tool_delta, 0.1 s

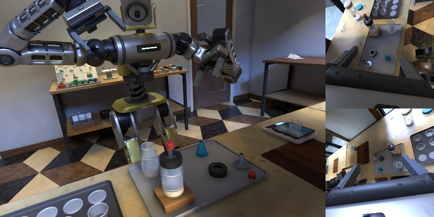R -161 -16 603, 62 64 -46, -78 43 -45, 110. L 141 151 722, -43 67 -60, -43 44 79, 110. Base. Camera 429, -3 33 95, 100 8 0

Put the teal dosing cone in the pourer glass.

R499500498500500500500 L501501499500500500500 B527501526
